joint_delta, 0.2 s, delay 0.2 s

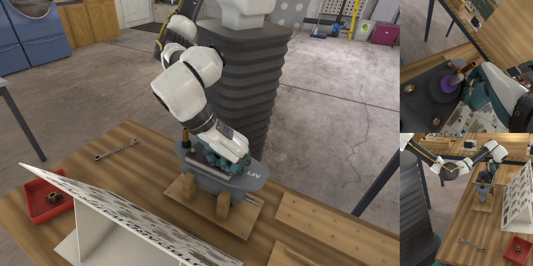R joints 26 38 77 65 -86 -56, 501 -412 192, -1 -1 -100, 63 78 -1, 0, tips 17 36 105, 18 58 107, 7 43 70, -10 40 62, -21 40 56. Torso joints 450. Base. Camera 780 -631 562, -70 38 -61, 47 88 1

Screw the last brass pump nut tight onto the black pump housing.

R489505513503518529505t500495501i500504501m500500501r500500501l500500501 B500500500
